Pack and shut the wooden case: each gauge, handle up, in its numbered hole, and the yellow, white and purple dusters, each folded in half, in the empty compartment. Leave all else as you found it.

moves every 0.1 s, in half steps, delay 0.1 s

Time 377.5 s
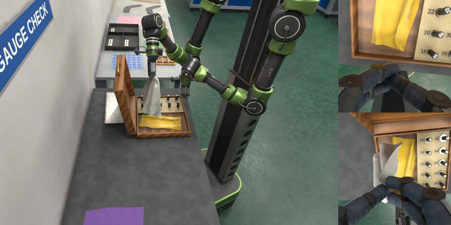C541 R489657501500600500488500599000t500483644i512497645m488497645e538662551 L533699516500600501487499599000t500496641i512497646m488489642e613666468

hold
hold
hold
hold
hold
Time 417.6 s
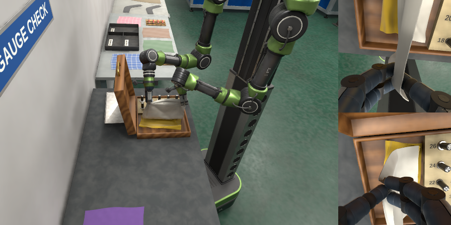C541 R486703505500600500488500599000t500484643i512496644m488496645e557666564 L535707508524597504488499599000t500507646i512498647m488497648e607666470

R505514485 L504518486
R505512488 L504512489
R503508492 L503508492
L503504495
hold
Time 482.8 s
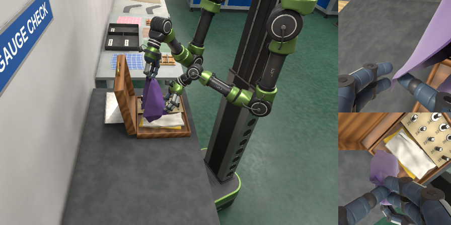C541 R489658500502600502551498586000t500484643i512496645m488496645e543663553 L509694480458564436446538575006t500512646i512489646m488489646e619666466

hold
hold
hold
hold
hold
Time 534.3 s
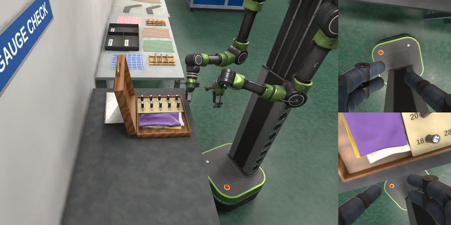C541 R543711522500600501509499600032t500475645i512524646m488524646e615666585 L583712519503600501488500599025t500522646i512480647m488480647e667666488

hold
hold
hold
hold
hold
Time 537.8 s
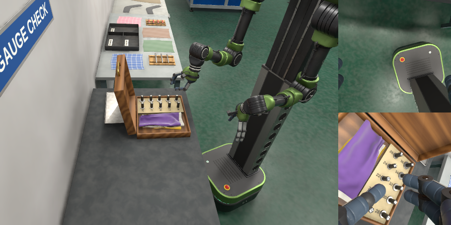C541 R520685522435574516442438552022t500480646i512519646m488519647e605665576 L600712468492600499487500599126t500575645i512426647m488426646e680665496

R479470503516470518500
R473468502516470518500
R460462503515470517500
R447456504516470515500
R433450503516470515500
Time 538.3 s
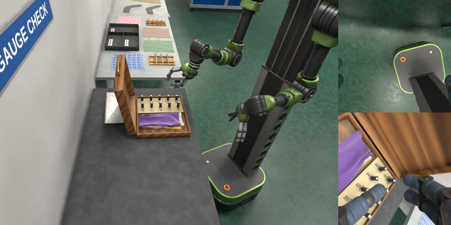C541 R512677522424564508441425531022t500480646i512519646m488519647e603664574 L601712467492600499488500599126t500575645i512426647m488426646e680665496

R423446501515472517500
R419442502515472517500
R416440502515472517500
R416440502515472517500
R416442502515472517500
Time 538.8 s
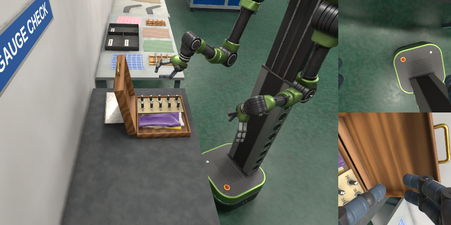C541 R496666521417555499445417512022t500480646i512519646m488519647e596662570 L600712467492600499487500599126t500575645i512426647m488426646e680665496

R416444502515474514500
R413446501513476512500
R411450498510484502500
R407456497506492492500
R404464494504498480500
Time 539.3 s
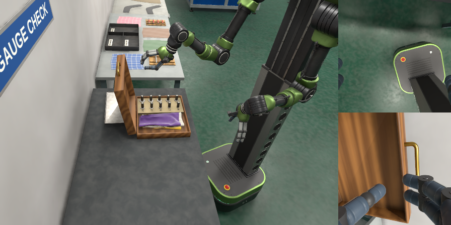C541 R475654521415551489450414495022t500480646i512519646m488519647e578655563 L600712468492600499487500599126t500575645i512426647m488426646e680665496

R404472491503498476500
R411480493503500473500
R422486494503500473500
R441492496503500476500
R458494497501500483500
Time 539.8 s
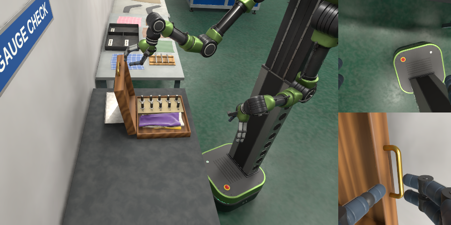C541 R456651519426566490434425492022t500480646i512519646m488519647e556639557 L600712467492600499487500599126t500575645i512426647m488426646e681665496

R477496499501500489500
hold
R500498500
hold
hold
R498502501
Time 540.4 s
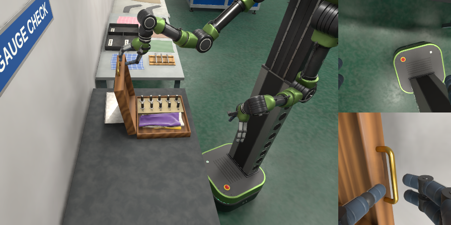C541 R453651518429570491431428492022t500480646i512519646m488519647e552635556 L600712468492600499488500599126t500575645i512426647m488426646e681665496

R493506501
R489512502500500497500
R484516500
R483518502500500494500
R480520502
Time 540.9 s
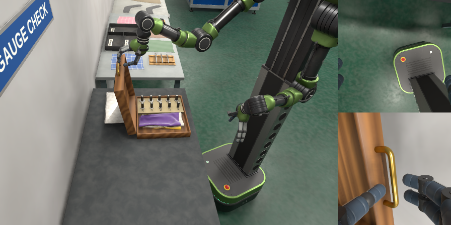C541 R450654518430571491429430492022t500480646i512519646m488519647e550633556 L600712468492600499487500599126t500575645i512426647m488426646e681665496

R480518502500500494500
R480518502
R482516500500500494500
R483514499
R487510498
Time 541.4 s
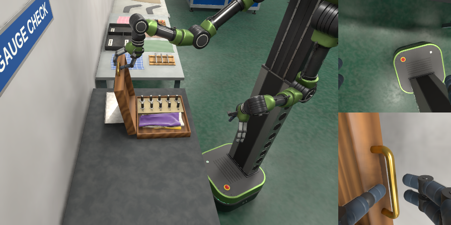C541 R446658518433574491427433492022t500480646i512519646m488519647e547628555 L600712468492600499488500599126t500575645i512426647m488426646e681665496

R493506498
R497502500
hold
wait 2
R504502502t500505500i500495500m500495500
R506504500
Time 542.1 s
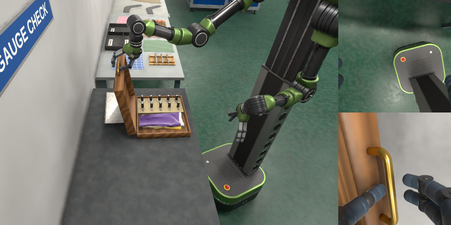C541 R444659518433574491427433492022t500480646i512519646m488519647e546627555 L600712468492600499487500599126t500575645i512426647m488426646e681665496

R506506500t500505500m500495500
R506506500t500506500i500495500m500495500
Rt500505500i500495500m500495500
Rt500505500i500495500m500495500
Rt500506500i500495500m500494500
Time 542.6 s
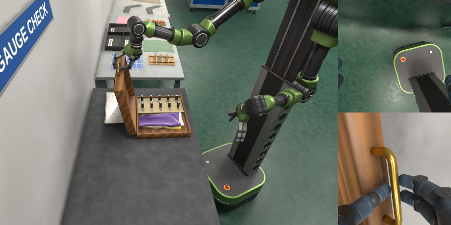C541 R445661518433574491427433492006t500488646i512511647m488511647e546628555 L600712468492600499487500599126t500575645i512426647m488426646e681665496

Rt500506500i500495500m500494500
Ri500495500m500495500
Rt500504498i500497499m500497499
Rt500507496i500494497m500494497
Rt500512493i500492495m500491495
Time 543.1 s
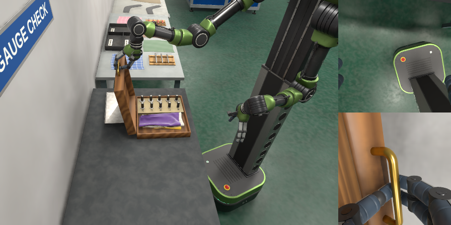C541 R445661518433574491426433492000t500494645i512506646m488505647e546628555 L600712468492600499487500599126t500575645i512426647m488426646e681665496

Ri500492496
Rm500491496
R504494502500500500500
hold
Ri500493497
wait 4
R507490502
hold
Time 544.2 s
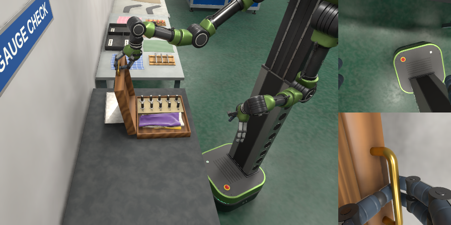C541 R445661518434574491426433492000t500496644i512504645m488503646e546628555 L600712468492600499487500599126t500575645i512426647m488426646e681665496

hold
hold
R510490502
R517490504498500504500
R528488505499500508500t500511495
R539486505498500513500
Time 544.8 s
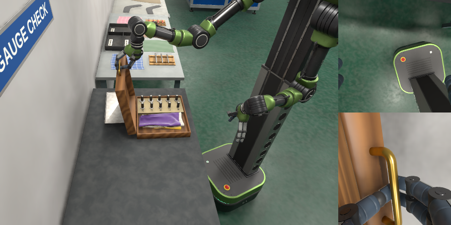C541 R446661518432573491428432492000t500495644i512503645m488503645e548631556 L600712467492600499487500599126t500575645i512426647m488426646e681665496

R553484506499500517500
R565486510499500520500
R576486511497500521500
R584488511496500522500
R590488512497500521500t500511495
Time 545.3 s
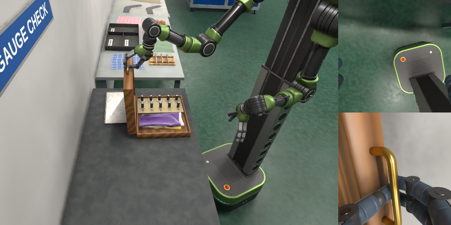C541 R459658520423563489438422493000t500495644i512503645m488503645e563645559 L600712468492600499487500599126t500575645i512426647m488426646e681664496

R591492513499500520500
R591496513497500518500
R590500512499500517500
R590504512498500515500
R590508512499502514500
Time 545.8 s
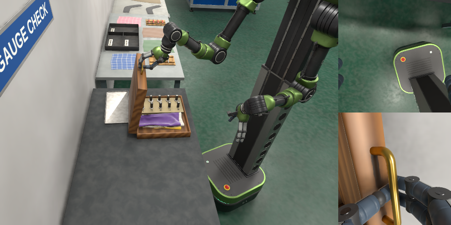C541 R477659522415551489449414494000t500494645i512503645m488502645e581657565 L600712467492600499487500599126t500575645i512426647m488426646e681665496

R588512513499502511500
R588516513499500508500
R587518511498500507500
R587522511
R583526512500500503500
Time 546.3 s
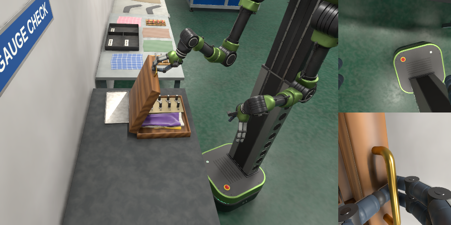C541 R495663524412546489455411495000t500494645i512503645m488502645e599664573 L600712467492600499488500599126t500575645i512426647m488426646e681665496

R579528511500500503500
R570526510
R560522508500500503500
R546516507
R537512505
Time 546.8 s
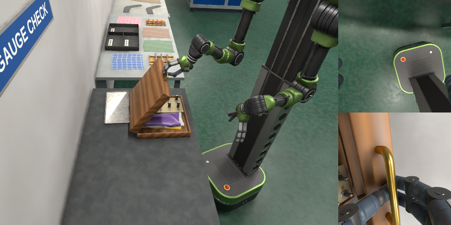C541 R508669526411543489457410495000t500493645i512502645m488502645e611666581 L600712467492600499487500599126t500575645i512426647m488426646e681665496

hold
R517500504
hold
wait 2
R513502502
R518512503500500500500
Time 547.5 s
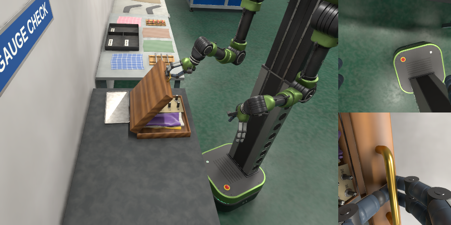C541 R510671526411543489457410495000t500493645i512502645m488502645e613666583 L600712467492600499487500599126t500575645i512426647m488426646e681665496

R531522505
R543530507t500512494
R555540508500500503500
R563548508
R566556509500500503500
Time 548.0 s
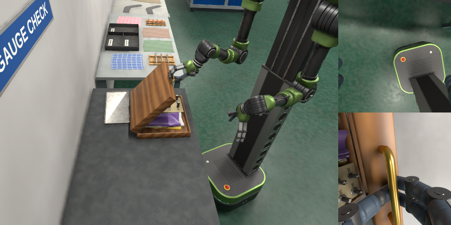C541 R517677527410542489458409496000t500495645i512502645m488502645e620666590 L600712468492600499488500599126t500575645i512426647m488426646e680665496

R566558509500500503500
R563562508500500506500
R560566508500500506500
R558568508498498507500
R558570508499498508500
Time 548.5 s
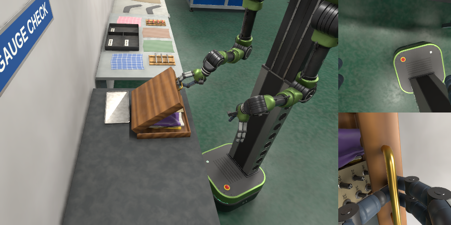C541 R529689528408538489462408496000t500495645i512502645m488502645e628664601 L600712468492600499488500599126t500575645i512426647m488426646e680665496

R553574506499498508500
R551576506499500508500
R545578506499500508500
R543578507499500508500
R539578505499500508500
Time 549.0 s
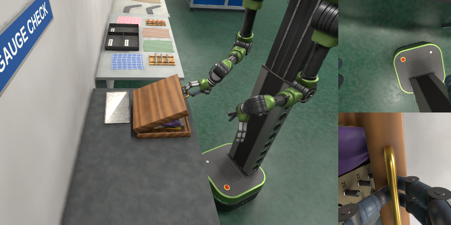C541 R538703529406532488468405497000t500496644i512502645m488502645e630662609 L600712468492600499487500599126t500575645i512426647m488426646e680665496

R534582505498500507500i500494498
R530578503498500507500
R524572503500498506500
R518558503500498506500t500511495i500494497
R515548502
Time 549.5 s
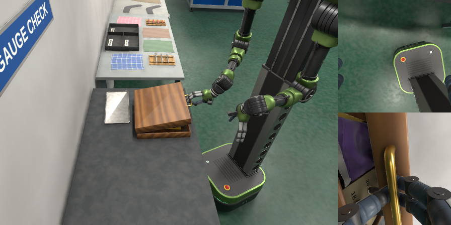C541 R545722530404526488474403498000t500496644i512502645m488502645e627662611 L600712468492600499487500599126t500575645i512426647m488426646e680665496

R511536501500500503500
R508528501500500503500
R507516502m500493497
hold
hold
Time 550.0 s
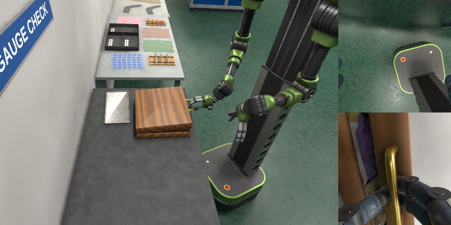C541 R546728530404524488477403498000t500496645i512502645m488502645e625662610 L600712468492600499487500599126t500575645i512426647m488426646e680665496

R503500500
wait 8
R503502500
R503506500
R504510502
R504510502
